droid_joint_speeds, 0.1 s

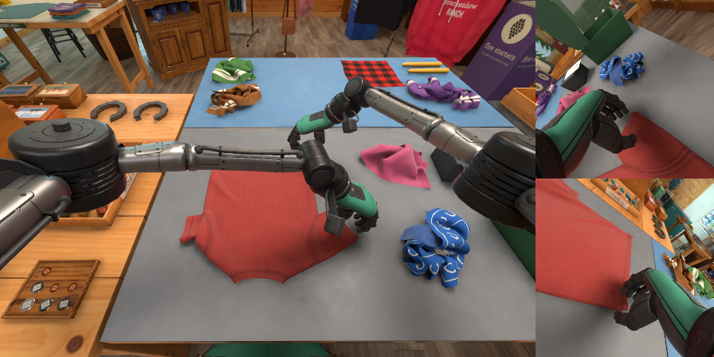R joints 78 23 -78 44 109 -63 -66, 634 -114 31, 0 0 -100, 24 97 0, 35, tips 15 22 125, 21 72 125, 4 72 125, -13 73 121, -28 74 109. L joints 83 9 -98 91 81 -43 -8, 380 -183 35, 0 0 -100, -1 100 0, 42, tips 15 -18 124, 21 -75 125, 4 -76 125, -12 -76 122, -28 -78 109. Torso joints 249. Base. Head 0 43. Camera 134 -1 497, 65 0 -76, 0 -100 0

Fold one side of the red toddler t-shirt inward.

[-0.03, -0.12, 0.03, -0.20, 0.01, -0.02, -0.14, 0.63, 0.000, 0.000, 0.000, 0.000, 0.000, 0.000, 0.000, 0.000, 0.000, 0.000, 0.000, 0.000, 0.000, 0.000, 0.000, -0.05, 0.01, -0.04, 0.01, -0.07, 0.04, 0.03, 0.56, 0.000, 0.000, 0.000, 0.000, 0.000, 0.000, 0.000, 0.000, 0.000, 0.000, 0.000, 0.000, 0.000, 0.000, 0.000, 0.000, 0.000, 0.000, 0.00, 0.00, 0.00]
